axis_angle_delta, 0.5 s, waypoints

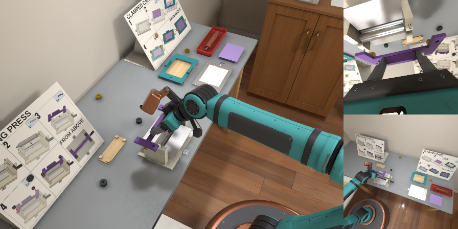R 530 -69 982, 64 1 -77, -1 100 1, 79. Camera 176 519 1795, 31 -59 -75, -89 -46 -1

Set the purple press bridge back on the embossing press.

position: -0.6 -4.5 -3.1; rotation: -0.72 0.18 -0.67 0.6; gripper: 6.9
